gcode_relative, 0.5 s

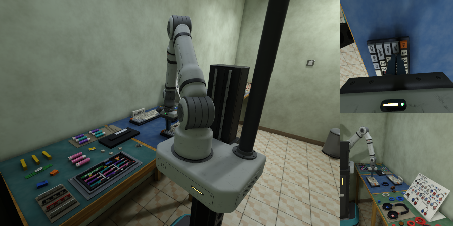R -158 -354 44, 1 1 -100, 13 -99 -1, 2. Base. Camera 529 336 523, -66 -66 -36, -71 70 3

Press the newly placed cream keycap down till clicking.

G91 G1 X22.3 Y-4.2 Z33.4 A-0.4 B0.3 C-0.9 S24.8
